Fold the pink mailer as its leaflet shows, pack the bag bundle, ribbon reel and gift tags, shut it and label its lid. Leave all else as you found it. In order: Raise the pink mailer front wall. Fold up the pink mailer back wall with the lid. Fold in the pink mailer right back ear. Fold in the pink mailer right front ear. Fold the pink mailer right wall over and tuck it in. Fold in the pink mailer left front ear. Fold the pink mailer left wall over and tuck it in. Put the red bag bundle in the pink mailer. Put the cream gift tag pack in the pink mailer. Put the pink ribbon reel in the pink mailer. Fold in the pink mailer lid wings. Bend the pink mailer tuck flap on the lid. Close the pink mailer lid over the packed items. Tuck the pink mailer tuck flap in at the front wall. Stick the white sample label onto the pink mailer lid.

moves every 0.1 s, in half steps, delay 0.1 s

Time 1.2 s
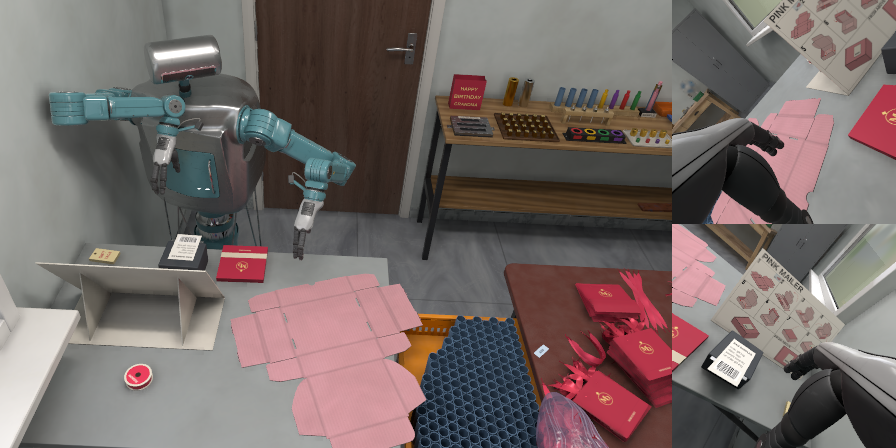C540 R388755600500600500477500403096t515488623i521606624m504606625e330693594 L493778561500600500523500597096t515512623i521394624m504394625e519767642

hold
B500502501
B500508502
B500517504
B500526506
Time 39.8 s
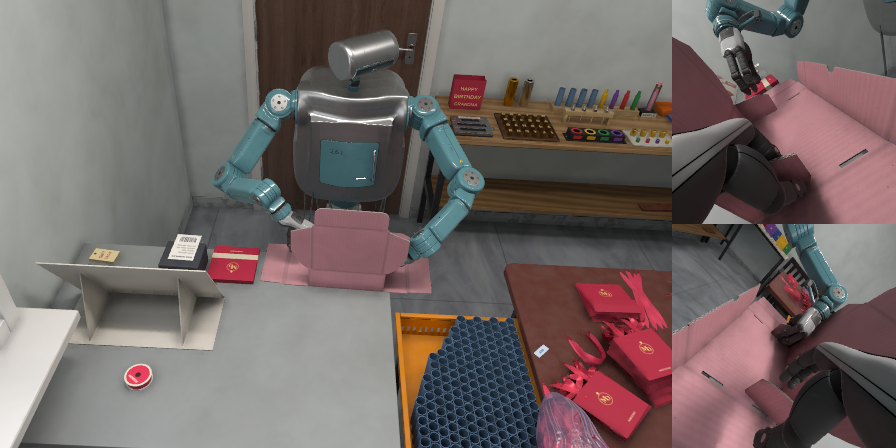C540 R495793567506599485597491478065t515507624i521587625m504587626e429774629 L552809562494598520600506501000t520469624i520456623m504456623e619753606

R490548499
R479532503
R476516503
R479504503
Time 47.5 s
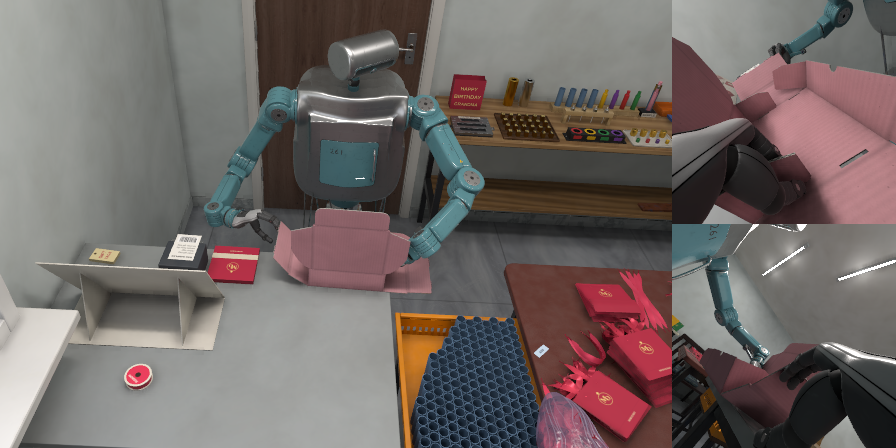C540 R468800594578550464545414477065t515507624i521587625m504586625e431791682 L552809562494598520600506501000t520469623i520456623m504456622e619753606

R561474497525506469500
R561486500532508464500m500499501e536512526
R562492501534506464500
R563498504536502465500m500499500
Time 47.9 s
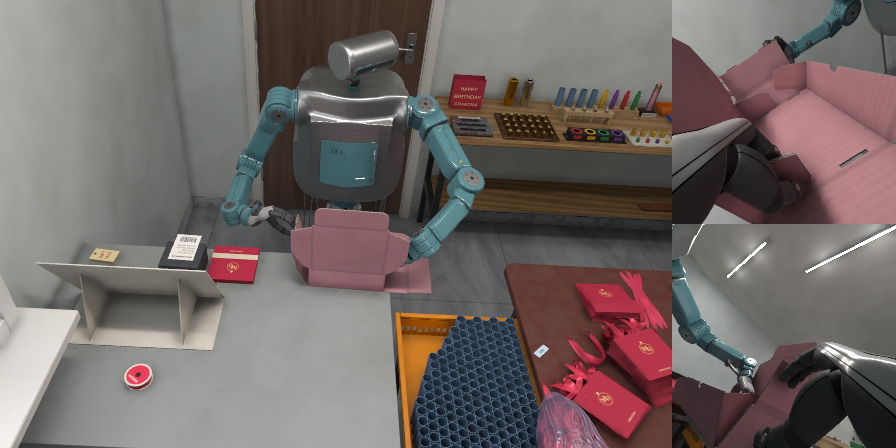C540 R483793594588536469522412459065t515507624i521586625m504588625e438794686 L552809562494598520600506501000t520469623i520456623m504456622e619753606

R561502506536500465500
R557508505536496468500i500501500
R555510501535494469500
R547508483524496484500
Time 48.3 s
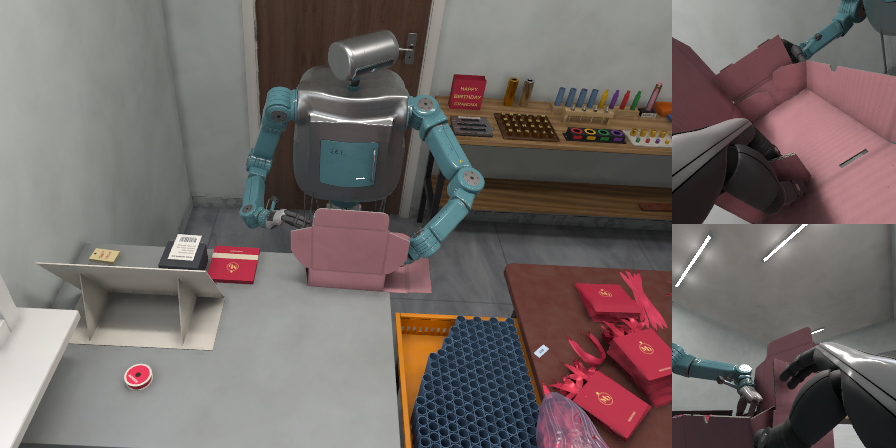C540 R496792596595521478502423437066t515507624i521588625m504587625e446795690 L552809562494598520600506501000t520468623i520456623m504456622e619753606

R539502462512496505500i500499500
R536500459505496528500
R535500469506498545500i500499500m499501502e425480458
R530500481508500552500e398462456
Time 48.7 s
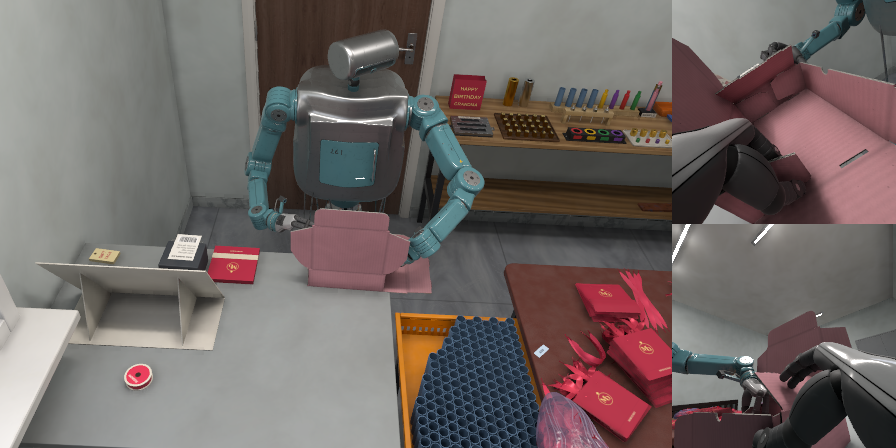C540 R504793591594529482508429430067t516506624i521587625m505587624e445796685 L552809561494598520600506501000t520469623i520456623m504456622e619753606

R528502490509500550500t499502501
R524502494509500548500e402446436
R518504495509500542500m499497500e450470448
R515506492510502540500t499504500i500498500m500499500e503502466
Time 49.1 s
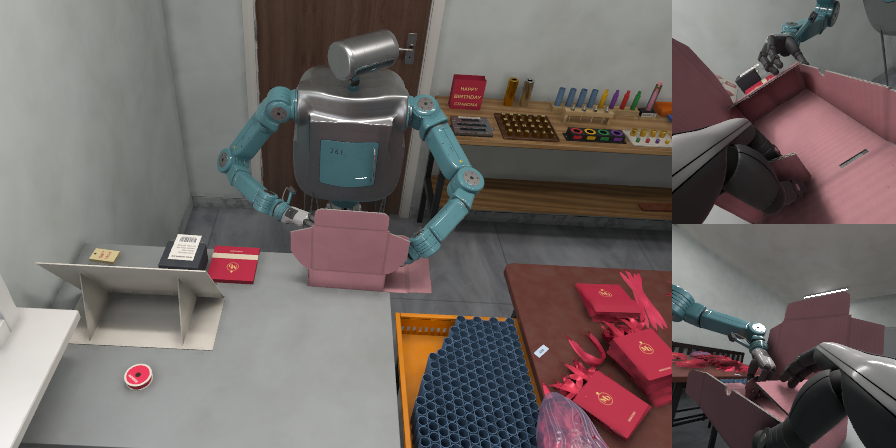C540 R508793590578561484532440427068t515505625i521587625m504589626e424787674 L552809561494598520600506501000t520469623i520456623m504456622e619753606

R514510491512504545500t500508500i500495500m500498499
R508512491510504549500
R500514494509500550500t500508500i500496500m500497500
R490512502505490546500t500508499i500496500m500496500
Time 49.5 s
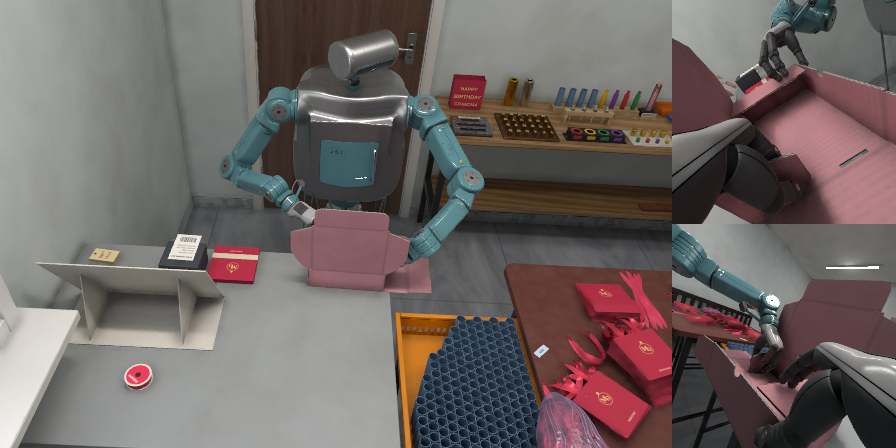C540 R510795589558581487545455423062t516509625i521583625m504588625e427789667 L552809561494598520600506501000t520468623i520456623m504456622e618753606

R483506514497476537500t499504499i500498500
R477504520492462530500m500494500
R478502513492456525500t499500500i500499500
R482502503493454520500t499499500
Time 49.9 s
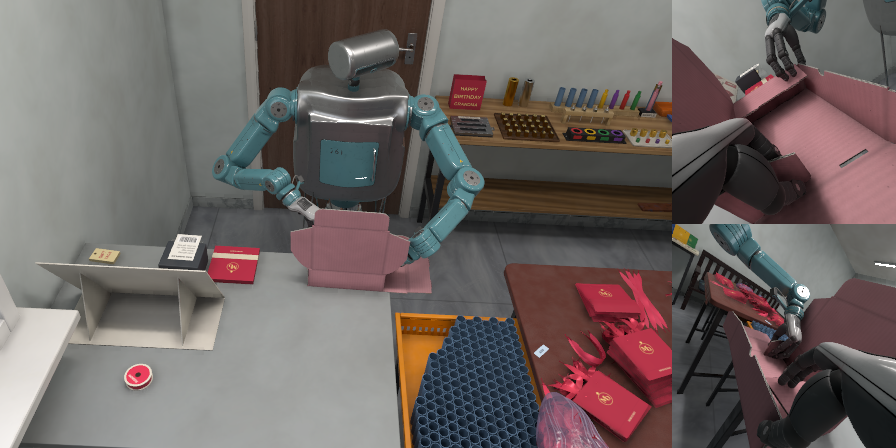C540 R506796593533594491570469436054t516515624i521580625m505589625e423784657 L552809561494598520600506501000t520468623i520456623m504456622e619753606

R484504494494452516500t499494501i500505500m500498500
R485506484495450514500t500492500i500507500
R487506470497450513500t500493500m500498500
R490506457496456510500m499497500
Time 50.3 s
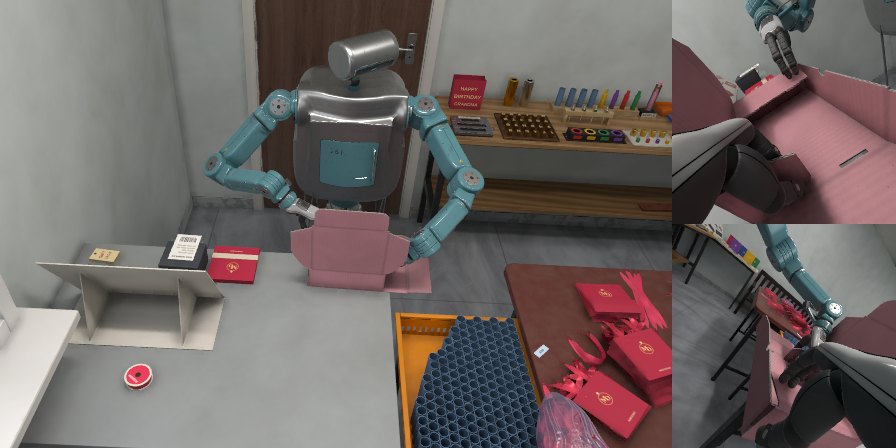C540 R502796591525597495591475466063t515509624i521585625m505589625e418776647 L552809561494598520600506501000t520468623i520456623m504456622e618753606

R495506445496466507500
R498506451499476504500
R498504472500488503500m499496500
hold
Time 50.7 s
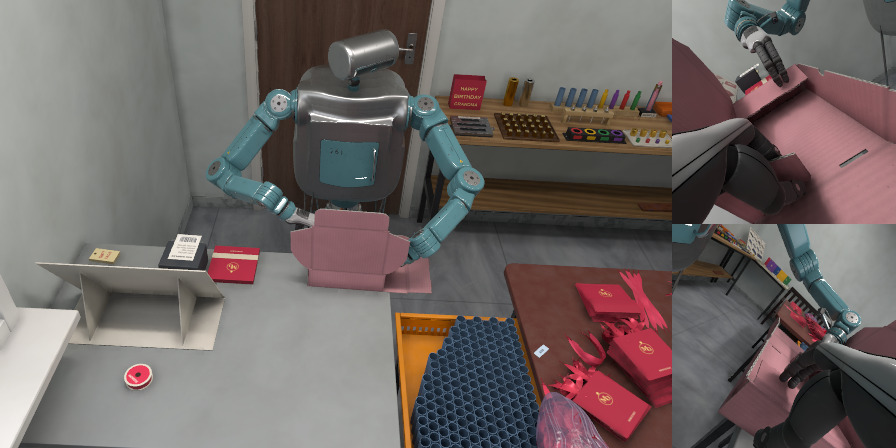C540 R501796582521598497597479487065t515507624i521587625m504588625e422773636 L552809561494598520600506501000t520468623i520456623m504456622e618753606

R498504496
hold
R506510481501502498500t500506500i500495500m500499500
R522522450500506494500m500500501
R527530441500506494500i501500500m500501500
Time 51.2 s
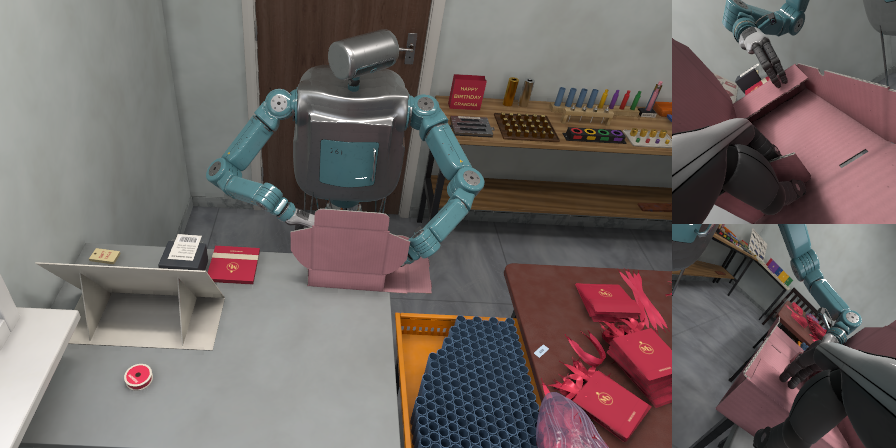C540 R502797581521598497597478487064t515508624i521586625m504588625e424773634 L552809561494598520600506501000t520468623i520456623m504456622e618753606

R515528465501502498500t500504500i500502500
R502522489500498503500t500499500i500499500
R497520497500496506500t500507500i499493500m500497500
R497518497502494507500t500506500
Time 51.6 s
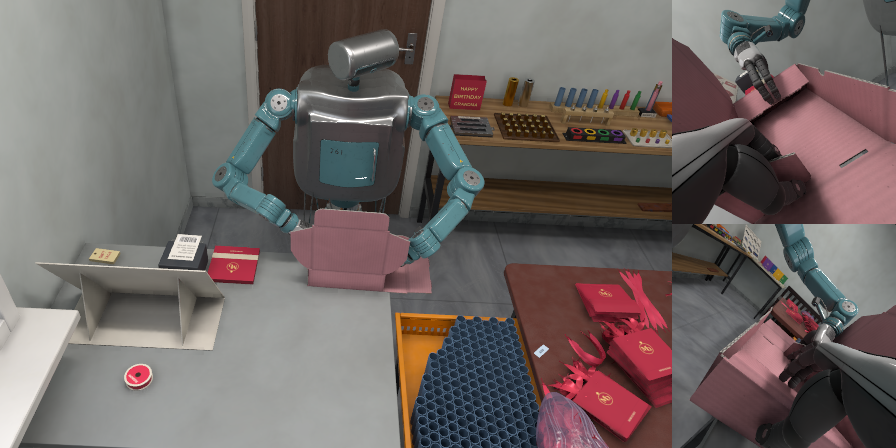C540 R505801574523597497596477486060t515512624i522586625m504589625e429775631 L552809561494598520600506501000t520469623i520456623m504456622e619753606

R498516499502494513500t500506500
R497514500503496518500t500505500i500495500m500497500
R497512500503496518500t500505500i500495500
R497510500504494517500t500505500i500495500m500497500
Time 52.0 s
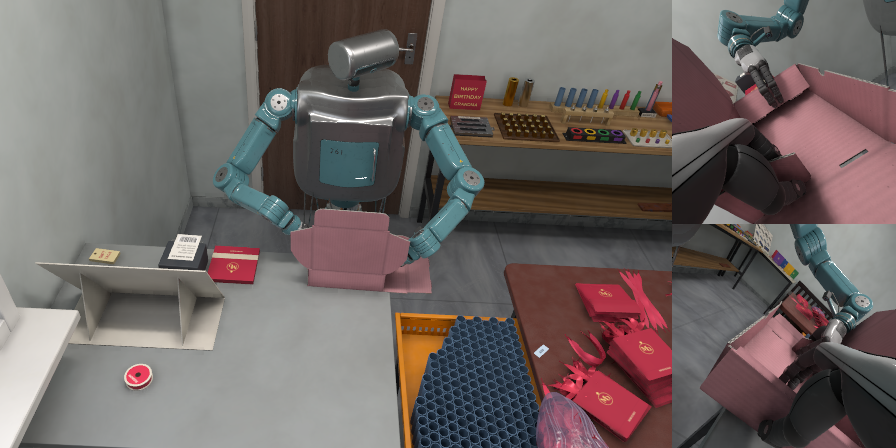C540 R504804574514599498598486489051t516517624i521580625m504585625e430774628 L552809561494598520600506501000t520468623i520456623m504456622e619753606

R497510500504494517500t500504499i500495500m500497500
R497508500502494515500t500504499i500495500m500497500
R497508500501494511500t500504500i500495500m500497500
R496508499501496508500t500503500i500495500m500497500
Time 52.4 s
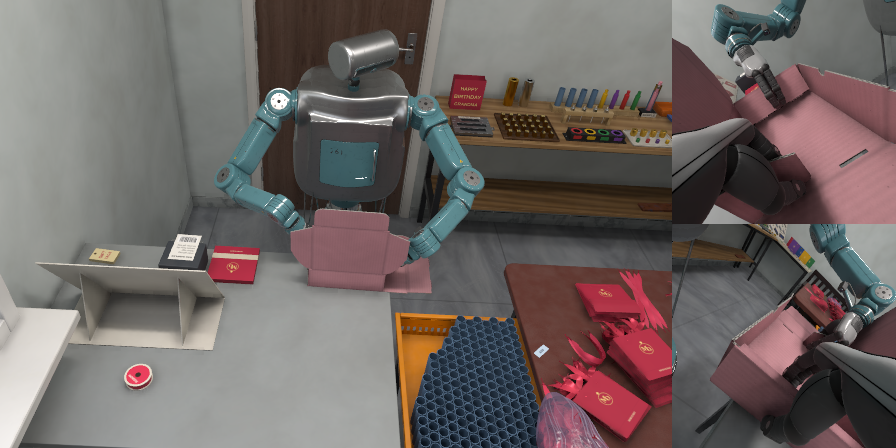C540 R503805575502600500600498492042t516522624i521577625m504582625e432772625 L552809561494598520600506501000t520468623i520456623m504456622e619753606

R494506498t500503500m500497500
R493504499500500500500t500503499i500495499m500497499
R491502498500500494500t500503499i500495499m500497499
R493502499501500490500m500498500
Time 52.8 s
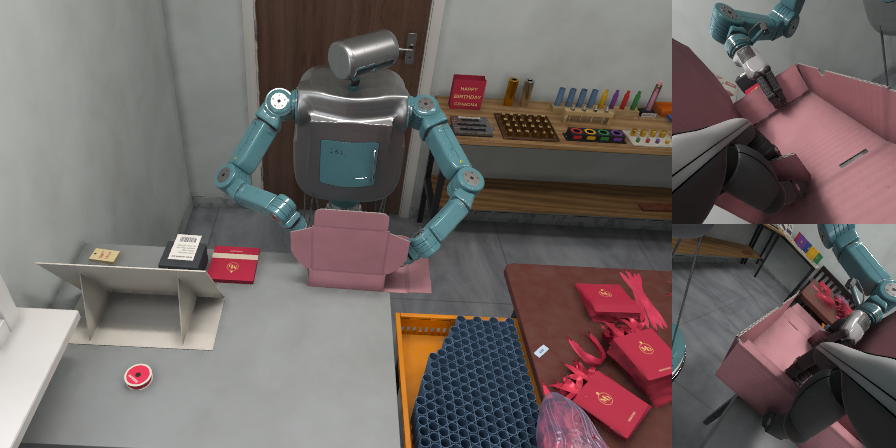C540 R502806575499600500600501494036t516525624i520575625m504578625e432771624 L552809561494598520600506501000t520468623i520456623m504456622e619753606

Rt500501500
R497500497500500497500i501495499m500499500
R498500496t500502500i500494499m500498500
Rt500503500i500493499
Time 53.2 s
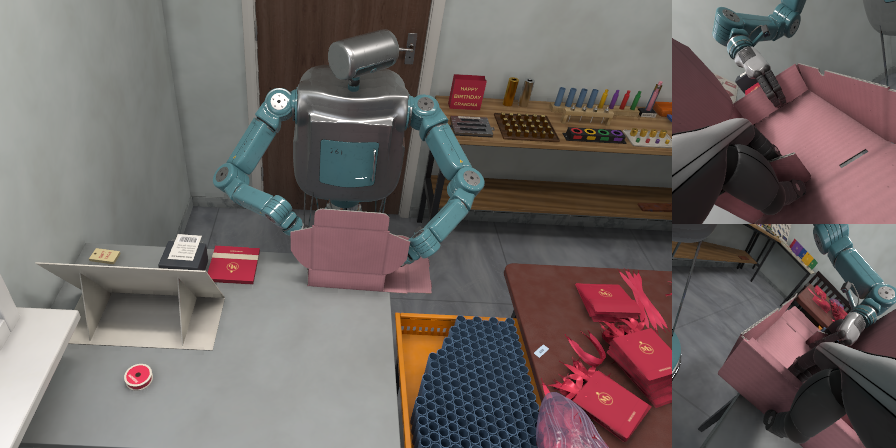C540 R501806575503600500600497494032t516528623i521574625m504576625e430772626 L552809561494598520600506501000t520468623i520456623m504456622e619753606

R500502497t500504499i500493499m500498500 L500502497500500500500
Rt500505499i500492499m500498500
Rt500506499i500492499m500497500
Rt500507499i500493499
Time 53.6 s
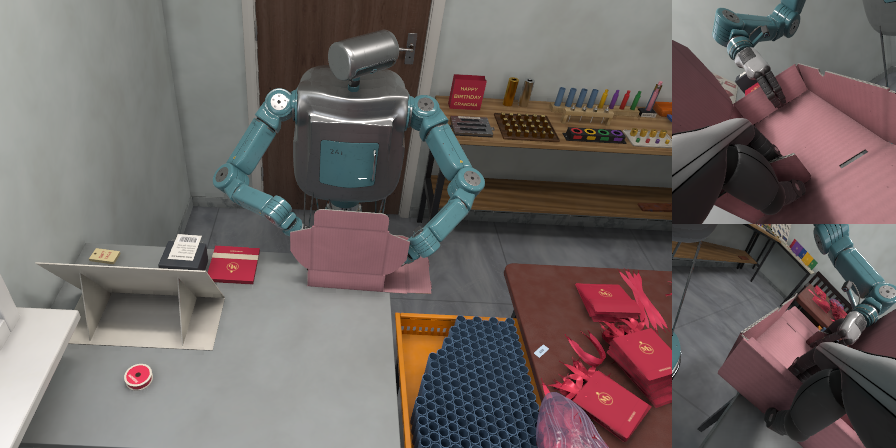C540 R501806575503600500600497494027t516530623i521570625m504574625e430772626 L552808561495598520600505501000t520468623i520455623m504455624e619753606

Rt500509498i500492498m500497499
Rt501510497i500492498m500496499 L500508500t498485496i500509496m501504498
R500498500500500494500t501511497i500492498m500496499 L503520503503500500500t499476491i499515492m501507496
R497496500499500492500t501512497i499492499 L505532507504500501500t499475491i498516492
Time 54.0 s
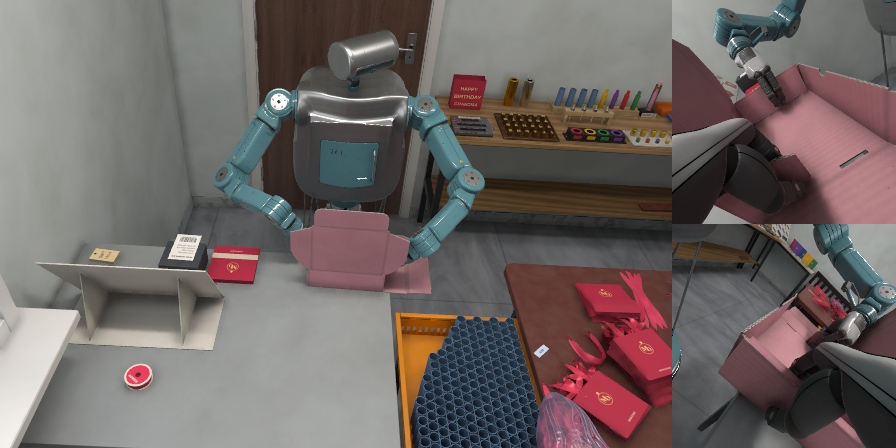C540 R500806575503600500600497494020t516532623i521566624m504570624e430772626 L552809561494598519600506501000t520468623i521455624m504456623e619753606

R496496499499500489500t501513496i499492498m500497500 L506532508t499473490m500507497
R496498499499500486500t501513496i499491498m500497500 Li497515492m499506498
R496500499500500484500t501514495i500491497m500496499 Lt499473489
R498498499500500484500t501514495i500490497
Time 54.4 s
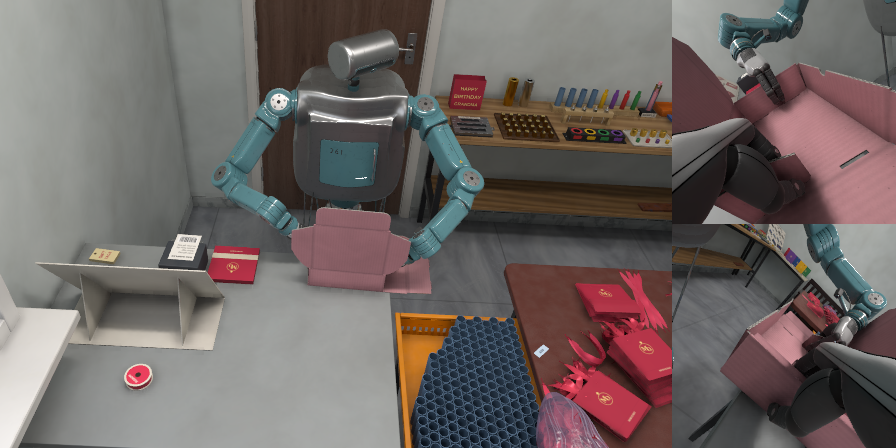C540 R500805575509600499599491494013t516536622i521563624m504567624e428773629 L552809561493598520600507501000t520468624i520456623m506457623e619754606

R498498499499500486500t501514495i500488496m500497499
R498498499498500487500t502515495
R500500497499500492500t502516494i500487496m500497500
Rt502517493i499486495m500496499
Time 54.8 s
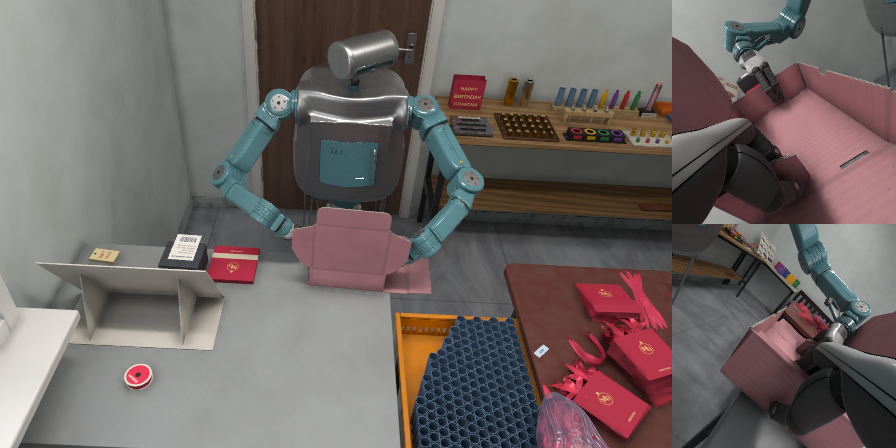C540 R499805575521598498598479494009t516539622i521562624m504564623e427775632 L552809561493598520600507501000t519468624i521456623m504457623e619754606

Rt502517493i499486495m500496499
Rt502518493i499485495m500496499
Rt502519492
R504498498t502520491i499485494m500496499
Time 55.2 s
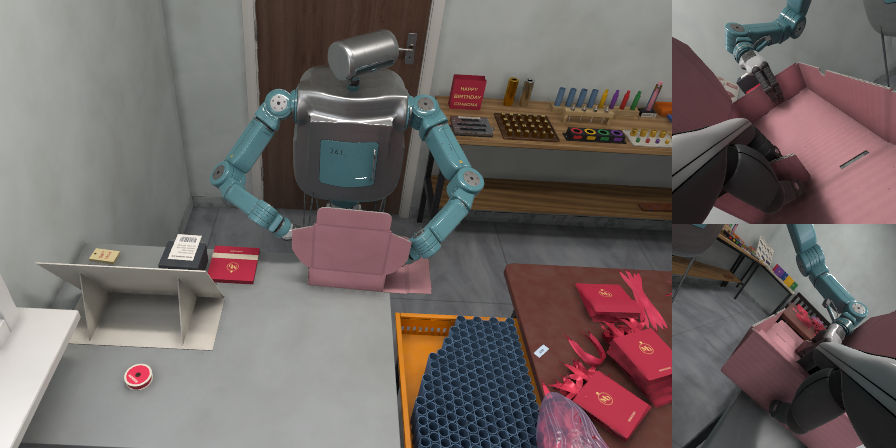C540 R499805575522597498597478494005t516540622i521559624m504561623e427775632 L552809561493598520600507501000t519468624i521456623m504457623e619754606

Rt502521491
Rm500496499
R503500497t503521491i500485494
R503498497
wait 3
R501500498
hold
R501498498
Rt503520491i500484493m500495497
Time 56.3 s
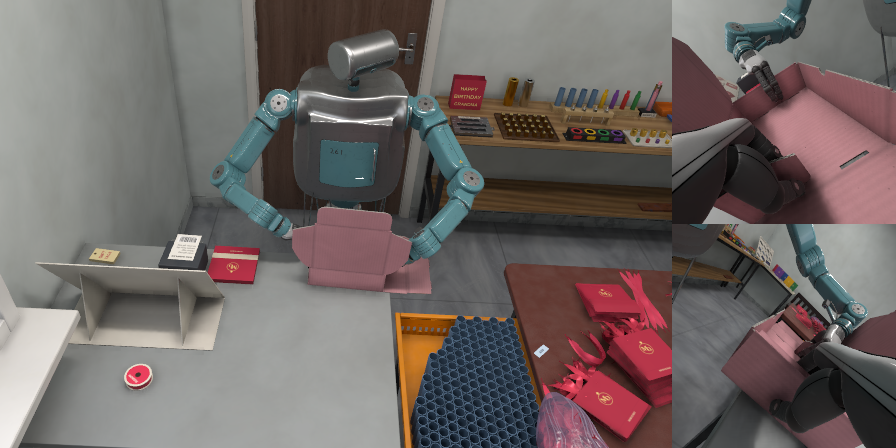C540 R499805575522597498597478494004t516541622i520559625m504561624e426775632 L552809561493598520600507501000t519468624i521456623m504457623e619754606

hold
hold
R503502500490500505500t502517493i500485494m501496498 L506528508t499480493i498511494m501504498
R503504503478502513500t502513495i500488496m501497499 L506520508t500494499i499503499m500501500
